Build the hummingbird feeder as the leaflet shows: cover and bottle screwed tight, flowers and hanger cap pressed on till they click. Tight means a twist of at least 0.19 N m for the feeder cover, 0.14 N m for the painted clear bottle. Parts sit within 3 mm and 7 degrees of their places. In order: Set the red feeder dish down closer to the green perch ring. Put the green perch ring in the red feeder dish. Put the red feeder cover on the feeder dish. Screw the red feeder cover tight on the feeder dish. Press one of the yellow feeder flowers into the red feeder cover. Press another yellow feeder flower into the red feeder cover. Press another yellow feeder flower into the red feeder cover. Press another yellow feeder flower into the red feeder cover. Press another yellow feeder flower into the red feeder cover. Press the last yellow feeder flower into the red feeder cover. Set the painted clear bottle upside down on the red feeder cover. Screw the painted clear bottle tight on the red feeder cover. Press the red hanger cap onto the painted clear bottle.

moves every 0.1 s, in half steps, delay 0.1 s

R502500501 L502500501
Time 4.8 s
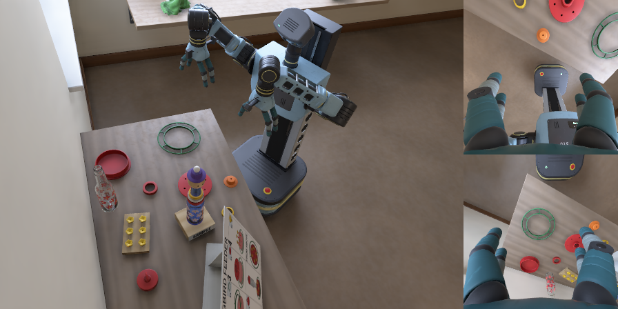C551 R488710521500600500574500432112t519434631i519566631m481566631r481434631e491691588 L545714467500600500426500568112t519566631i519434631m481434631r481566631e613695467

R502496501 L502496501
R502490501e500490497 L502488501e497490500
R502478501e500480497 L502478501e498480499
R503466502e498466499 L503466502e498466499
R503454502e500456497 L503456502e498456499
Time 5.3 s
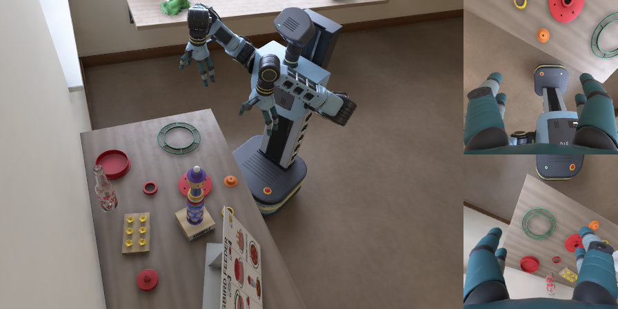C551 R488708521500600500574500432112t519434631i519566631m481566631r481434631e491689588 L545713467500600500426500568112t519566631i519434631m481434631r481566631e613693467

R503444502e502448497 L502444501e496448502
R502434501e505444494 L502434501e494444505
R502438501e505446494 L502436501e495444504
R502442501e501448496 L500442503e496448502
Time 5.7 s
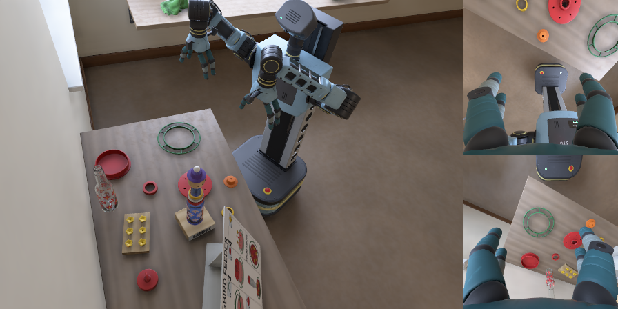C551 R488699521500600500574500432112t519434631i519566631m481566631r481434631e491681588 L545704467500600500426500568112t519566631i519434631m481434631r481566631e613685468

R502448501e500448497 L502448501e498448499
R502444501e500446497 L502444501e497448500
R502446501e500446497 L502446501e498448499
R502446501e500448497 L503446502e498446499
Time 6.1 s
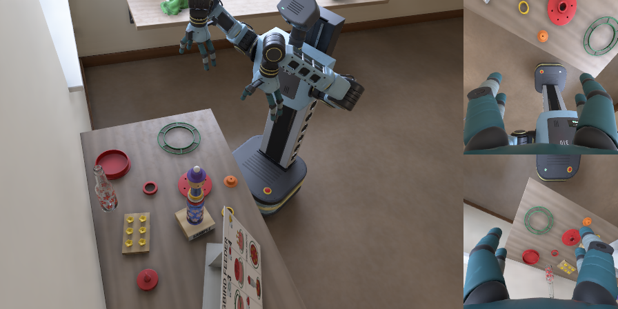C551 R488690521500600500574500432112t519434631i519566631m481566631r481434631e492672587 L545694467500600500426500568112t519566631i519434631m481434631r481566631e613676468

R500446503e500448497 L503446502e498448499
R500448503e498448499 L502448501e498448499
R503446502e500448500 L502446501e497448500
R503446502e501448498 L502446501e497448500
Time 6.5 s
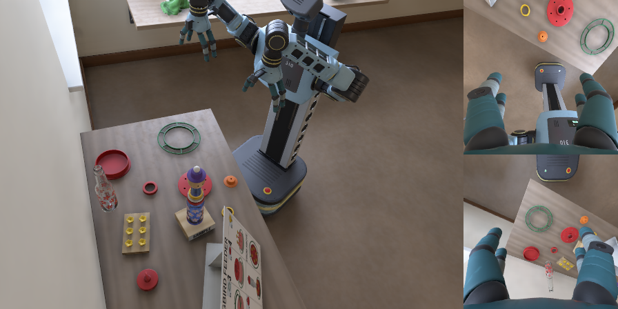C551 R488680521500600500574500432112t519434631i519566631m481566631r481434631e492662587 L545685467500600500426500568112t519566631i519434631m481434631r481566631e613666468

R502448501e500448497 L502448501e497448500
R502446501e501448496 L502446501e497448500
R502446501e500448497 L502446501e497448500
R502446501e500448497 L503446502e498448499
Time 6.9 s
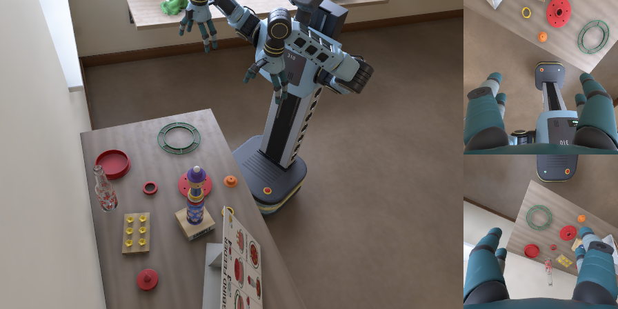C551 R488671521500600500574500432112t519434631i519566631m481566631r481434631e492653588 L545676467500600500426500568112t519566631i519434631m481434631r481566631e613657468

R503448502e498448499 L503448502e498448499
R503446502e500448497 L503446502e498448499
R503446502e500448497 L502446501e497448500
R502446501e500448497 L500446503e497448500
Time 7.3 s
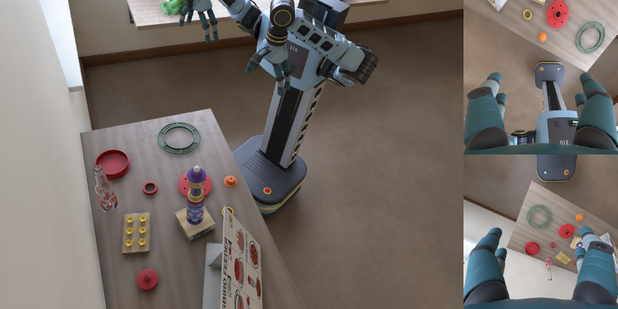C551 R488662521500600500574500432112t519434631i519566631m481566631r481434631e492644588 L545667467500600500426500568112t519566631i519434631m481434631r481566631e613648468

R502452501e498448499 L500452503e498448499
R502458501e496452502 L502460501e504452495
R502470501e496464502 L503470502e502464497
R502482501e497480500 L503482502
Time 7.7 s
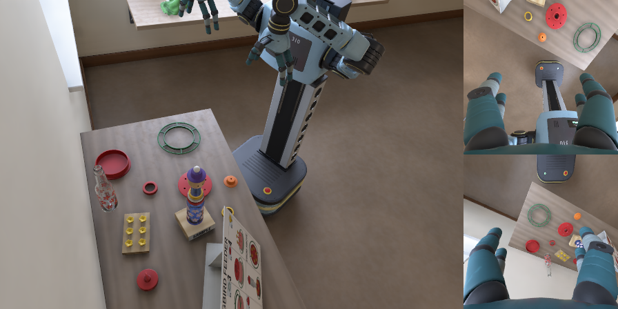C551 R488654521500600500574500432112t519434631i519566631m481566631r481434631e491635588 L545658467500600500426500568112t519566631i519434631m481434631r481566631e613639468

hold
hold
hold
B501500500
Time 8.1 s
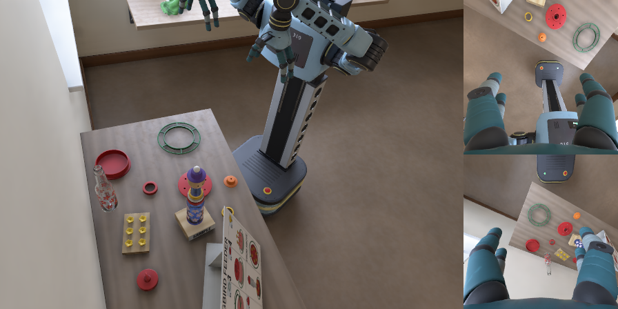C551 R488652520500600500574500432112t519434631i519566631m481566631r481434631e491632588 L545656467500600500426500568112t519566631i519434631m481434631r481566631e613636467

B506498498
B514495496
B523492494
B531490492
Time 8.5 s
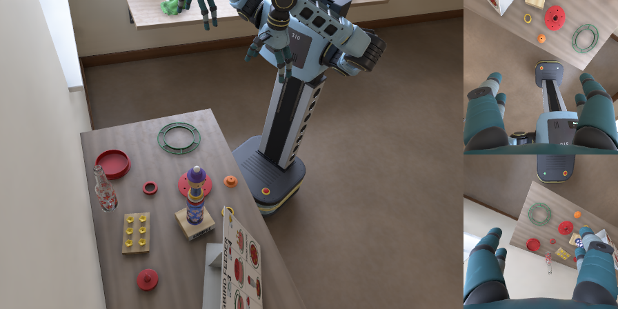C551 R486651520500600500573500432112t519434631i519566631m481566631r481434631e489632587 L543656466500600500427500568112t519566631i519434631m481434631r481566631e610636466

R493502500 B539487489
B545485487
B550483486
B554481485
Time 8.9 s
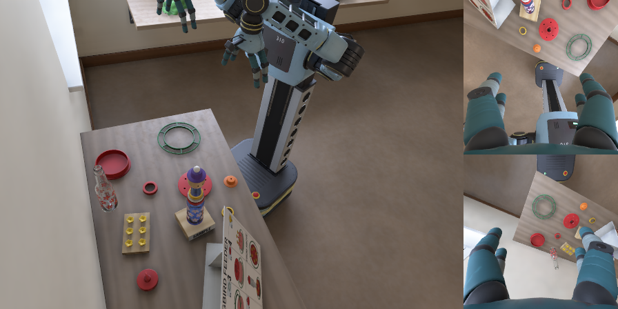C551 R468652514500600500571500429112t519434631i519566631m481566631r481434631e475632583 L523656459500600500429500570112t519566631i519434631m481434631r481566631e593636458

B556480484
B557480484
B556481484
B554482485
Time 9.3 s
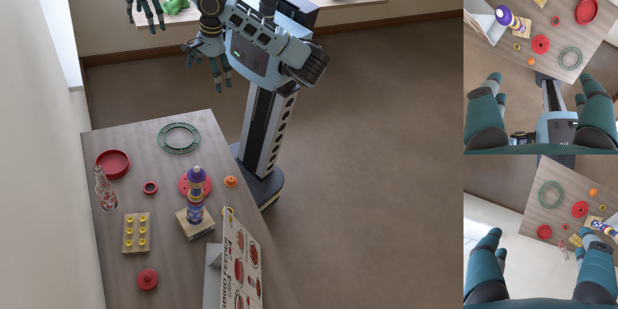C551 R444652509500600500568500426112t519434631i519566631m481566631r481434631e455632577 L496656451500600500432500574112t519566631i519434631m481434631r481566631e567636447

B550483486
B545485487
B538487489
B531490491
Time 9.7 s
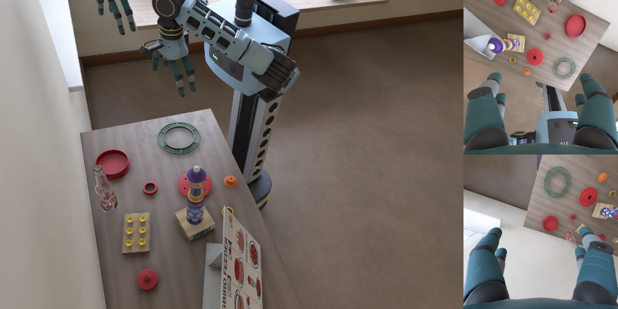C551 R423652505500600500565500424112t519434631i519566631m481566631r481434631e436632573 L473656445500600500435500576112t519566631i519434631m481434631r481566631e543636438

B523492494
B514495496
hold
hold
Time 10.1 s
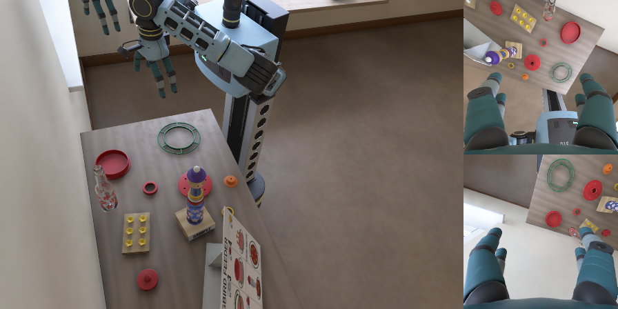C551 R413652504500600500563500423112t519434631i519566631m481566631r481434631e426632571 L463656443500600500436500577112t519566631i519434631m481434631r481566631e531636434

hold
hold
hold
hold
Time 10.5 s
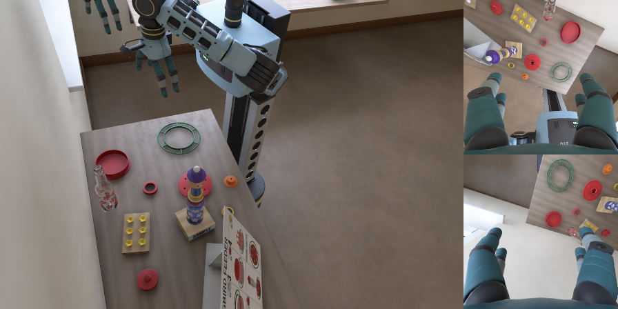C551 R415651504500600500563500423112t519434631i519566631m481566631r481434631e426632571 L464656443500600500436500577112t519566631i519434631m481434631r481566631e531636434

hold
hold
hold
hold
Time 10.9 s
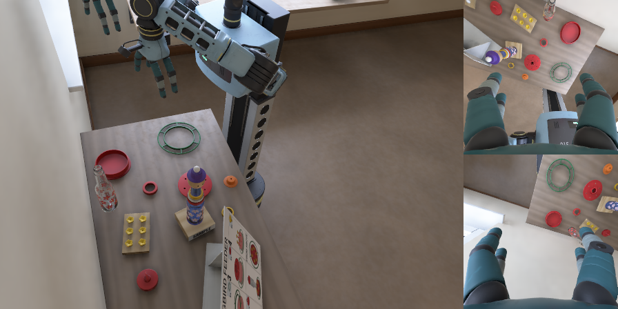C551 R414651504500600500563500423112t519434631i519566631m481566631r481434631e426632571 L463656443500600500436500577112t519566631i519434631m481434631r481566631e531636434

hold
hold
Rt500497499i500503499m500503499r500497499
Rt500489494i500512494m500512494r500488494
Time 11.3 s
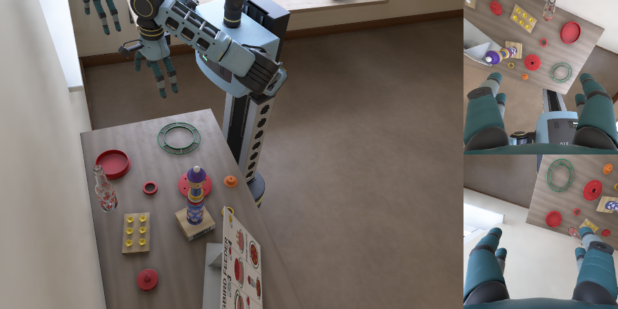C551 R414651504500600500563500423112t519434631i519566631m481566631r481434631e426632570 L463656443500600500436500577112t519566631i519434631m481434631r481566631e531636434

Rt500479488i500521488m500521488r500479488
Rt500476484i500524484m500524484r500476484
Rt500482487i500519486m500519486r500481486
hold
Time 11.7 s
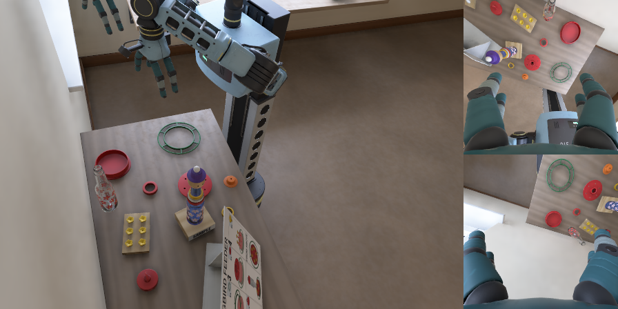C551 R414651504500600500563500423112t519411618i519587619m481587619r481413619e426632571 L463656443500600500436500577112t519566631i519434631m481434631r481566631e531636434

hold
hold
R503520495t500503502i500498502m500498502r500502502e499500502 L508520502500486500500t500498500i500503500m500502500r500497500e514500496
R501546487t500514509i500487509m500487509r500513509e497502505 L512544502500468500500t500488500i500512500m500512500r500488500e528500490
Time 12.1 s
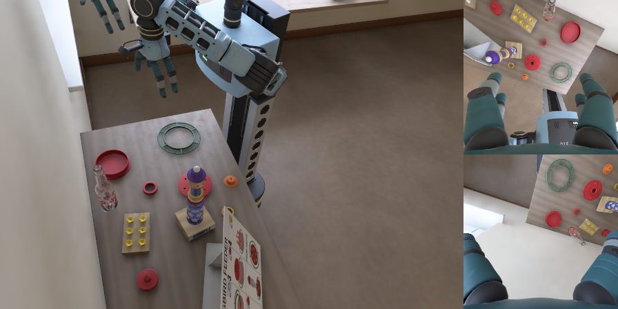C551 R414651504500600500563500423112t519405613i519594613m481594613r481406613e426632570 L463656443500600500436500577112t519566631i519434631m481434631r481566631e531636434

R497580476500502500500t500513508i500487508m500487508r500513508e488512505 L520578504500444500500t500488500i500512500m500512500r500488500e543508480
R495604468t500511507i500489507m500489507r500511507 L525602505500426500500t500489500i500511500m500511500r500489500e548518472
R494624460500504500500t500502502i500497502m500497502r500503502 L529620505500412500500t500489500i500511500m500511500r500489500e550526468
R494636458t500511505i500485507m500485507r500515507 L530630503502406501500t500489500i500511500m500511500r500489500e547528469
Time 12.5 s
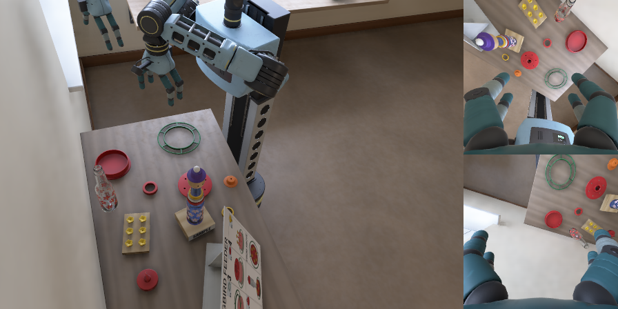C551 R413666499500600501563500422112t519419622i519582622m481582622r481418622e425634571 L466670444500600500414500551090t519553631i519447631m481447631r481553631e537637431

R495642456t500504502i500497501m500497501r500503501 L532634504502402501500t500489500i500511500m500511500r500489500e543532471
R494642458497502501500t500500499 L532634504502402501500t500489500i500511500m500511500r500489500e534538471
R496642457497504501500t500496498i500504498m500504498r500496498 L533634507500402500500t500490500i500511500m500511500r500489500
R495642456r500497499 L531634506500402500500t500496500i500504500m500509500r500496500
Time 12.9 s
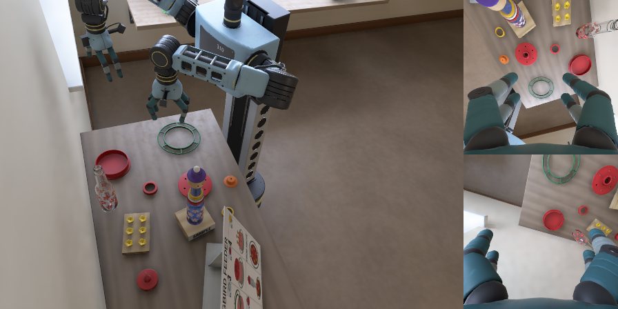C551 R412690492500600501562501421112t519423624i519577624m481577624r481423624e420640568 L471693444500600500400500496063t519538631i519460631m481459632r481540631e545643425

R495642456497504501500 L531634506500400500500t500496500i500505500m500505500r500495500
R492642457 L531634506500400500500m500502499
R494642458497504501500 L533634507500400500500t500492498i500512498m500510498r500488498
R494642458 L533634507500402500500t500497499i500505499m500505499r500496499
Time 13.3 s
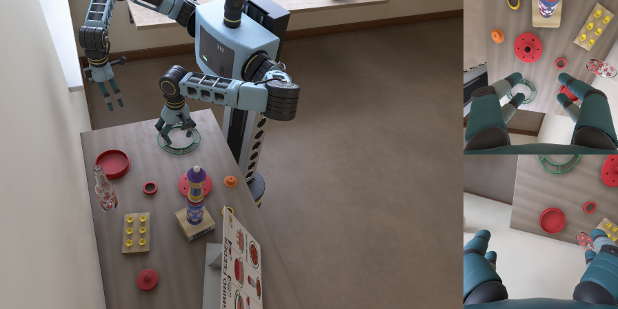C551 R411715484500600501560501420112t519421623i519579623m481579623r481421623e416649560 L476717445500600500420500440052t519533631i519465631m481466631r481535631e548649422

R495642456497504501500 L533634507500402500500t500501500i500500499m500499500r500500499e496554477
R493642455 L531634506500402500500i500496501m500496501r500503501e497574473
R493644455 L531636506500400500500e497590473
R493642455497502501500 L531634506499402502500e501592478
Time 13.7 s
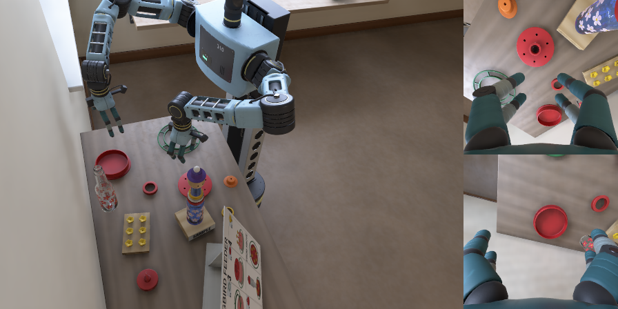C551 R409740476501600501558501419112t519421623i519579623m481579623r481421623e415660550 L482741445501600500466500406048t519532631i519468631m481468631r481532631e548657418

R493634459497504501500 L529626505499406502500e502582483
R494620465 L527614506499416502500e501580489
R495594472 L522590505499432502500
R497568480 L516566504499452502500
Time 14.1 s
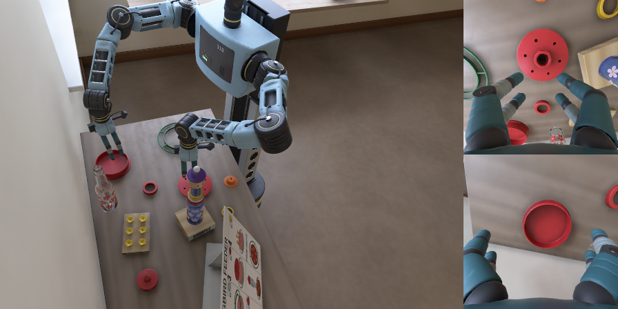C551 R408762469501600501557500418112t519421623i519579623m481579623r481421623e418674539 L487763446501600500520500402050t519533631i519467631m481467631r481533631e547672415

R499536490 L510534503499472502500
R500516496 L504514502
hold
hold
